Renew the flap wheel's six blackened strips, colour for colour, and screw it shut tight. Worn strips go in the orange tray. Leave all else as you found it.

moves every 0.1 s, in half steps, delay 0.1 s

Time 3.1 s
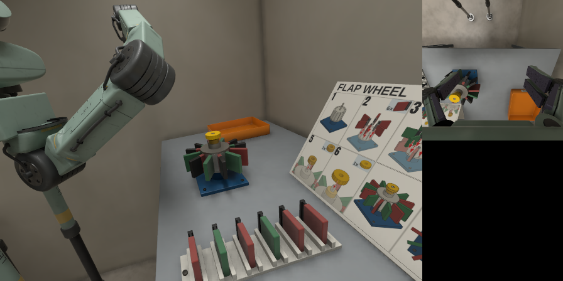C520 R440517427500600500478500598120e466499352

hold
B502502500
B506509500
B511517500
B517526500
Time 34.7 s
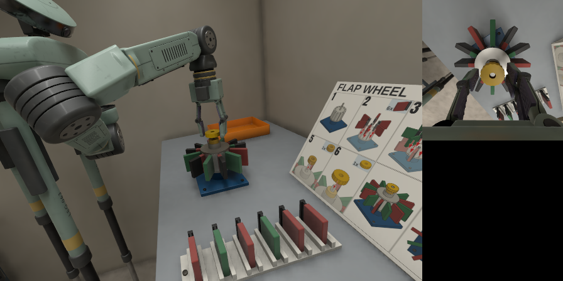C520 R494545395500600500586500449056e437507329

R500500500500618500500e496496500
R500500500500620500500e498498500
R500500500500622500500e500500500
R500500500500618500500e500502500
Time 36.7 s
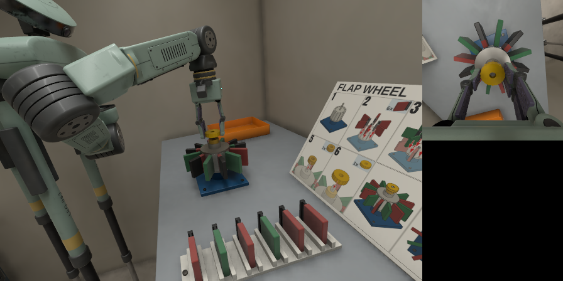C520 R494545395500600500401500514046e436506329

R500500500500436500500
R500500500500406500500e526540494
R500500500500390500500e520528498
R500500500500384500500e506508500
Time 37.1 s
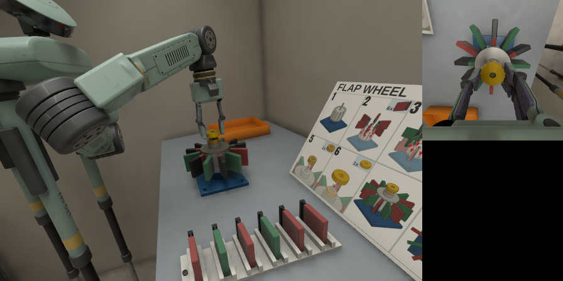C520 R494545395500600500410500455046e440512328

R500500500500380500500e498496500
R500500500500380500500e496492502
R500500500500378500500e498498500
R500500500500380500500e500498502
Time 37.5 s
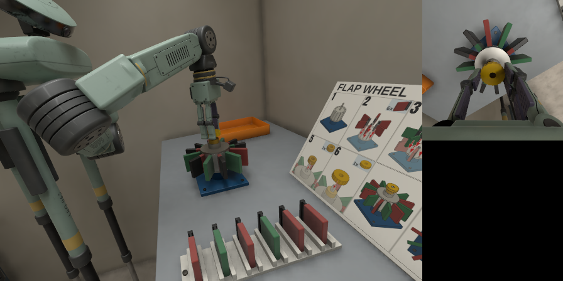C520 R493545395500600500476500403046e440511328

R502500500500382500500e500498500
R502500500500380500500e504504500
R502500500500380500500e504504500
R502500500500380500500e500500500
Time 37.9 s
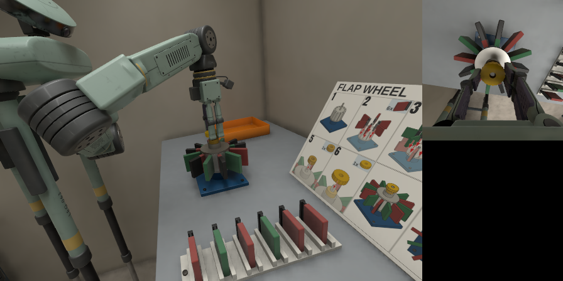C520 R493545395500600500558500419046e440512328

R502500502500382498500e500500500
R502500502500378500500e504504500
R502500502500382500500e500500500
R500500502500380498500e494492500
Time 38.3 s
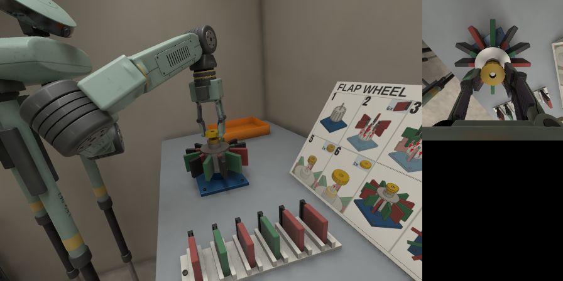C520 R493545395500600500600500491046e441512328

R500500502500382500500e498496500
R500500502500380500500e502502500
R500500502500380500500e500500500
R500500502500382500500e500500500
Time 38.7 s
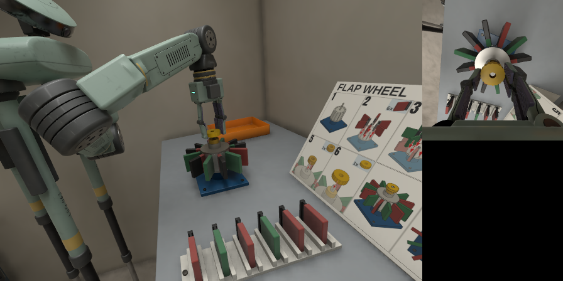C520 R494545395500600500572500569046e440511328

R500500502500380500500e504506500
R500500500500382500500e502502500
R500498500500384500500e498496500
R500496500500396500500e500498500
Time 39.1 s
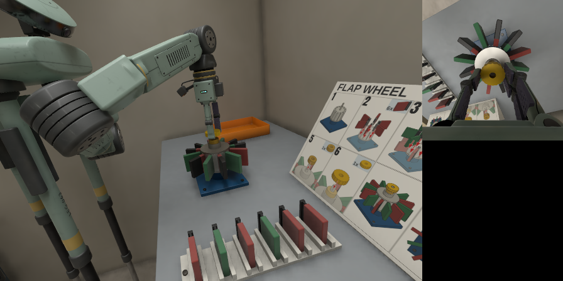C520 R494545395500600500495500600046e440512328

R500496500500416500500
R500498500500450500500
hold
hold
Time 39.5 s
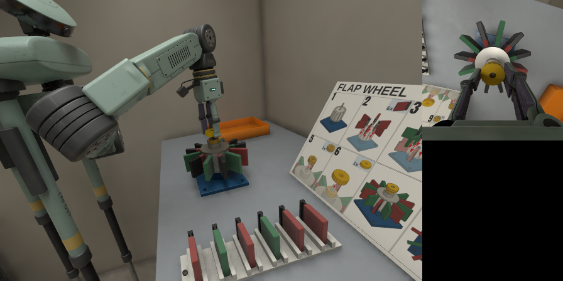C520 R494544395500600500457500590046e442514328

hold
R500488500
R502474504
R506466518500502500500e510472518
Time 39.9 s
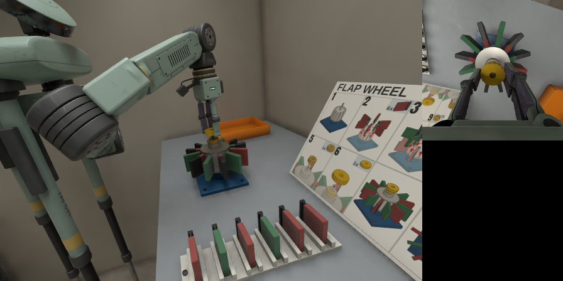C520 R494542395500600500457500590046e442513328

R511470538500504500500e522464528
R521488568500510500500e541464543
R530506595500516500500e559466557
R534526609500518500500e567472565
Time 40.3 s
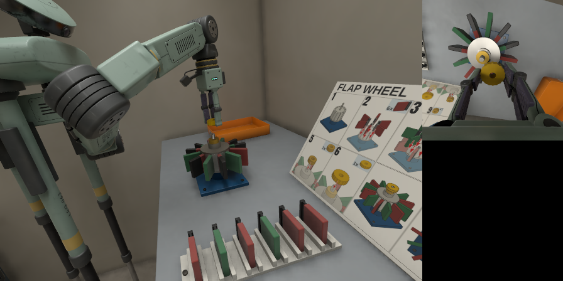C520 R498539409500600500463500593046e451506337

R534534613502518500500e567478569
R534542613502520498500e573496571
R534548609502520498500e581524571
R532564605502520498500e577532571
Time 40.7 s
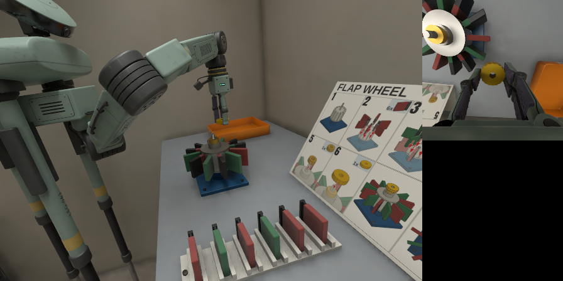C520 R505547432499600499476500597046e467505353

R530578593502520498500
R523596576500520498500
R517606556502518498500
R511606534502514498500
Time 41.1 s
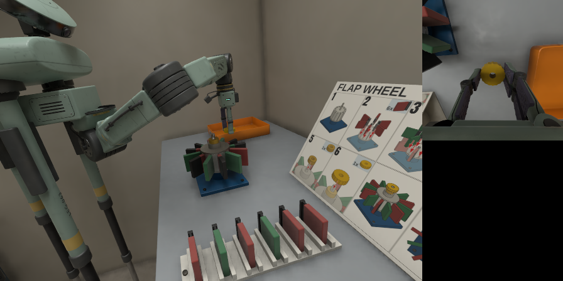C520 R510566448500600499490501599046e478511364

R506592516502510498500
R502566506
R500542502
R500528500
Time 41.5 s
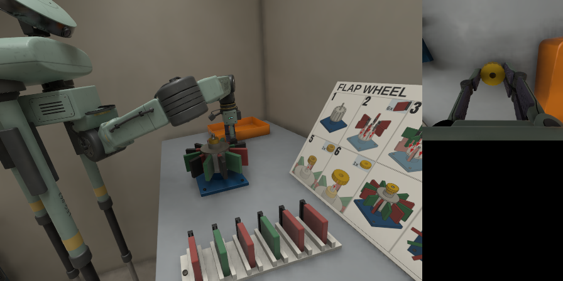C520 R511580450500600500495500600046e480517365

R500520500500500500517
R500510500
hold
hold
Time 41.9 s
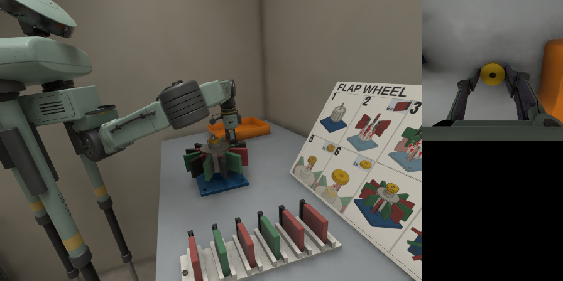C520 R511583450500600500494500600061e481518365

hold
hold
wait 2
R500482500
R498456498500500500493
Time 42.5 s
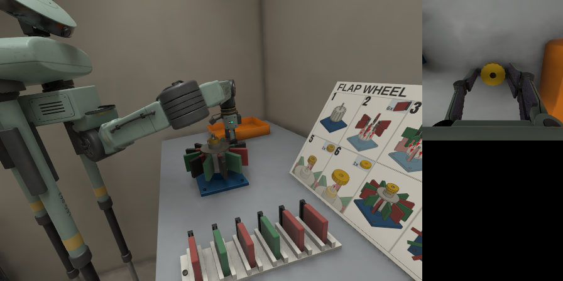C520 R511582450500600500495500600063e481518365

R496420492500504500500
R494396482500508500500
R489380460500514500500e472470474
R481386434500518502500e463478453
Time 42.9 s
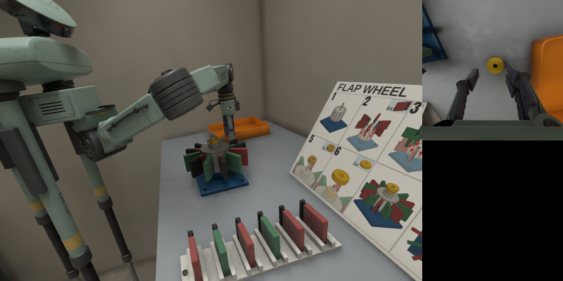C520 R509562446501600500500500600056e476511362

R472400406500520502500e445476433
R466422389498518502500
R460440375498518502500
R458452367498518502500e405490412
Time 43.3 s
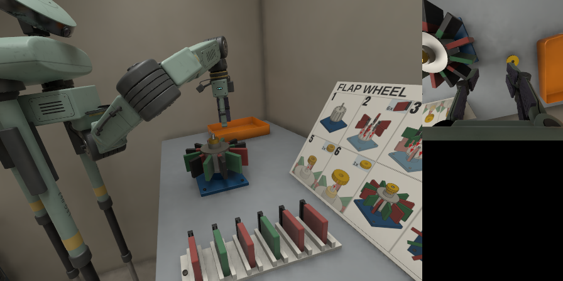C520 R503544425501600500513499599056e463507347

R460464369500520502500e395490418
R462476375498518502500e399498428
R470500401498512502500
R477526430498508502500
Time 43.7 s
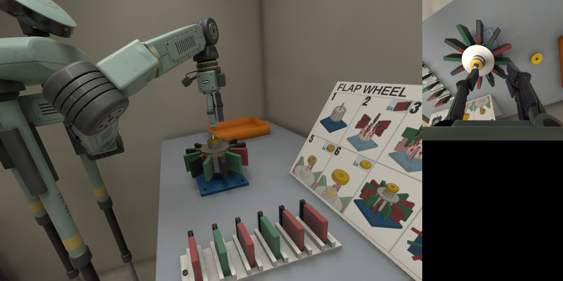C520 R495539400501600501525499597056e443507332

R489550462
R496562486
R500558500
R500544500500500500470
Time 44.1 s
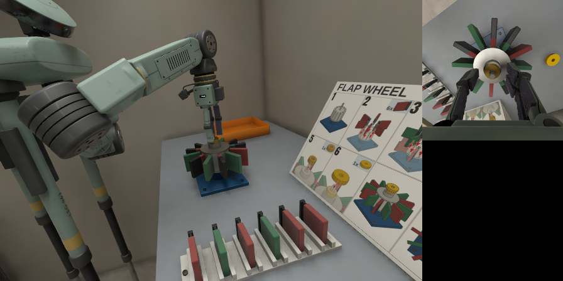C520 R494551395500600500526500596056e440514327

R500522500
hold
hold
hold
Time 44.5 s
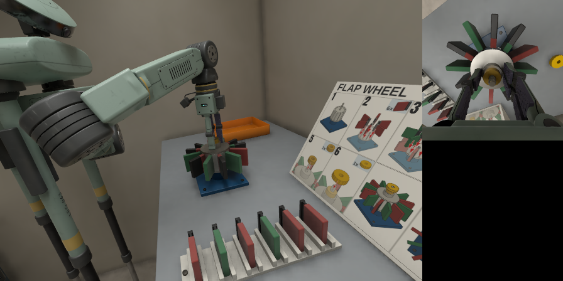C520 R494553395500600500526500596038e440516326

hold
hold
hold
hold
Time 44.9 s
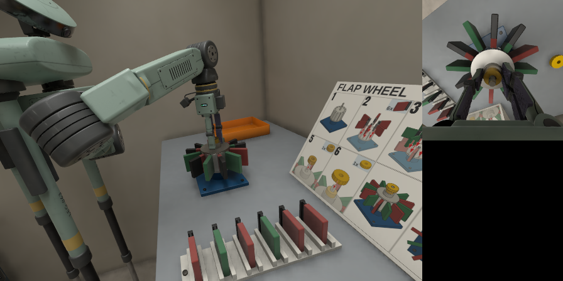C520 R494553395500600500526500597038e440516326

hold
R500492500
R500482500
R500462500
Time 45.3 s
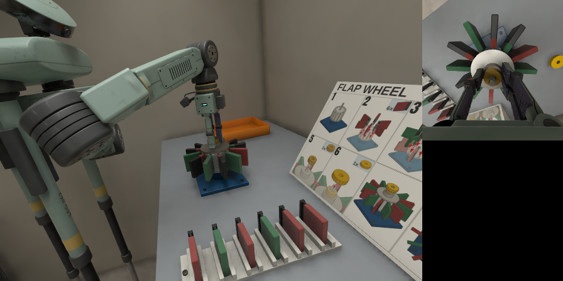C520 R494552395500600500526500597037e440515327

R500446500e498468512
R500436500
R500432502
R496444514
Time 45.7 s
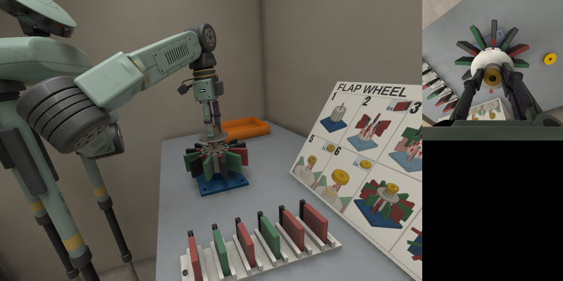C520 R494540395500600500526500597037e440509329

R490462530
R483486554
R477504576
R470522598e533470537
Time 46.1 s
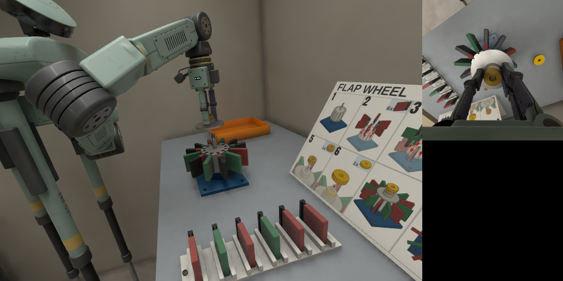C520 R490537406500600500526500597037e444504334

R464534607e545476545
R462544611e569502549
R464554609e589528553
R468570601e589538557
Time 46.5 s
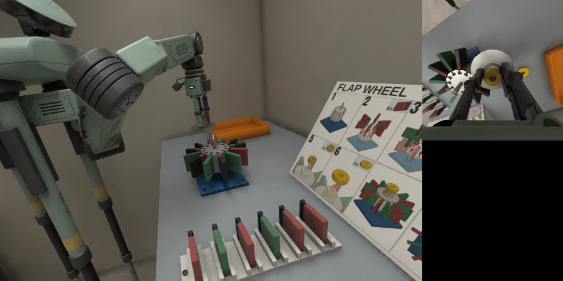C520 R483546428500600499526500596037e457503344

R472586592
R479598570e563544545
R483602548e559566533
R490596528
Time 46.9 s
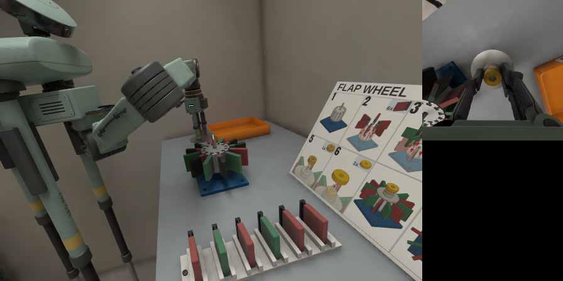C520 R478566444500600500526500597037e472513354

R496578514
R498556504
R500536500
R500524498
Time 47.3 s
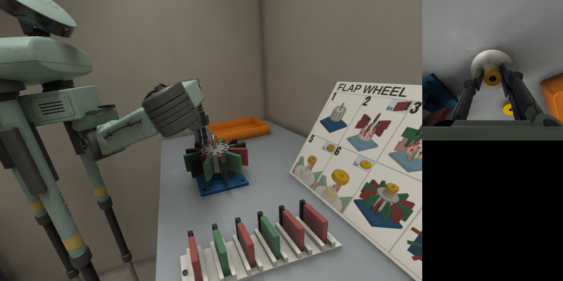C520 R478579445500600500526500597037e475519355

R500518500500500500517
R500510500
hold
hold
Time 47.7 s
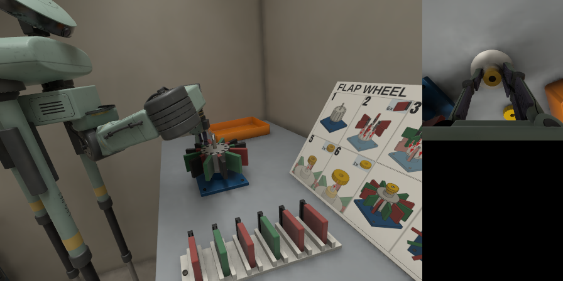C520 R478582445500600500526500597049e476520355

hold
hold
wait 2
R500474500
R500442500500502500468
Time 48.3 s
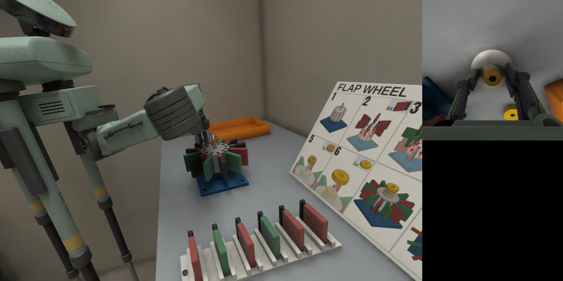C520 R478580445500600500526500597054e475519355

R500404492500516500500
R500380476500530500500
R503382442500540500500
R506402408500546500500
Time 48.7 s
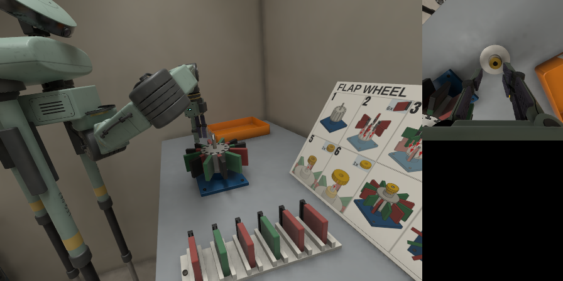C520 R478558440501600501543499590033e468510351

R508434378500550502500
R506470368498548502500
R506510390498538502500e415520427
R503538424498526500500
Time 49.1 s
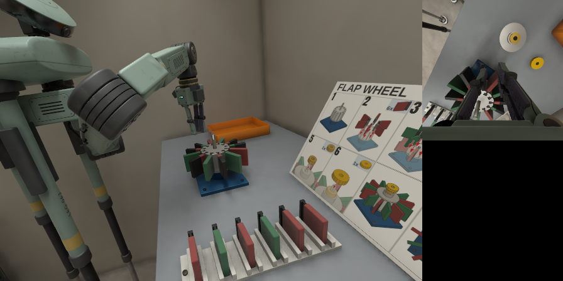C520 R479550416500600501569499572022e449511333

R503552460498514500500
R502552486
R500542498
R498528500498500500478
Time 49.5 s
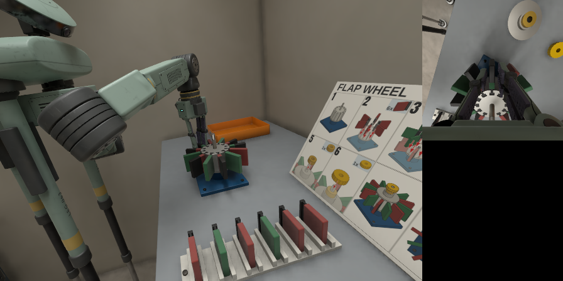C520 R480560411500600500574500568022e445516329

R500516500
R500506500
hold
hold
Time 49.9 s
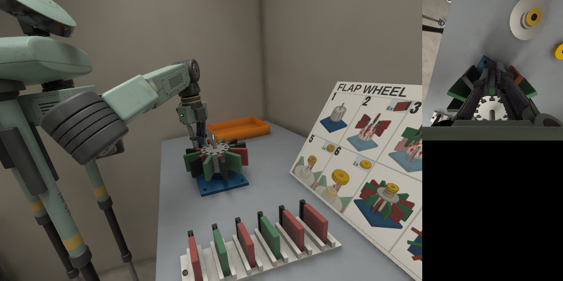C520 R480562411500600500574500567012e445517329

hold
hold
hold
hold
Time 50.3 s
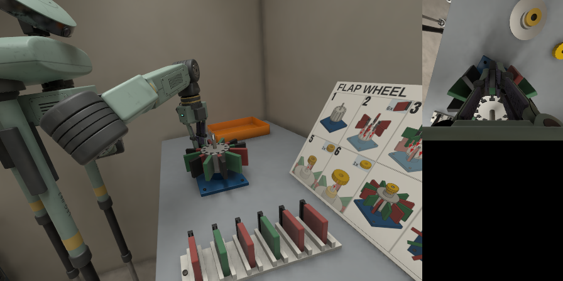C520 R480562411500600500574500567011e445517329

hold
R500490500
R500476500
R500458500
R500444500
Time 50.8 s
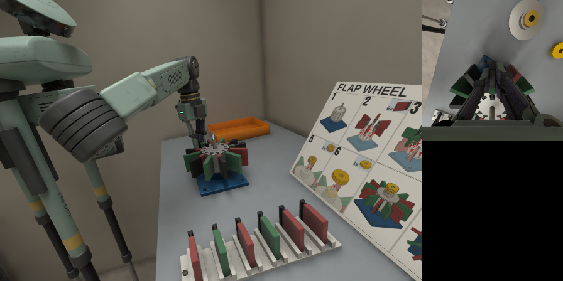C520 R480557411501600500574500567011e445515329

R500438500500500502500
R502438504
R514442524500502500500
R527448550500504500500
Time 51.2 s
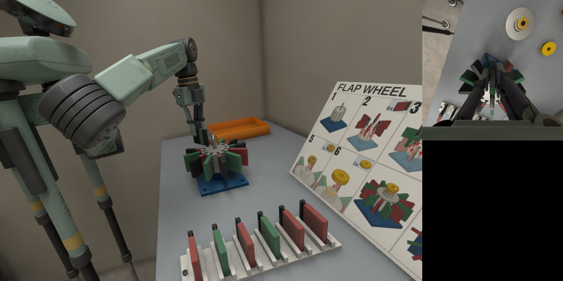C520 R481544412500600500574500567011e447509333

R545466583500512500500
R560482609500518500500e586466593
R566496623500520498500e594482604
R566502627502520498500e598506612
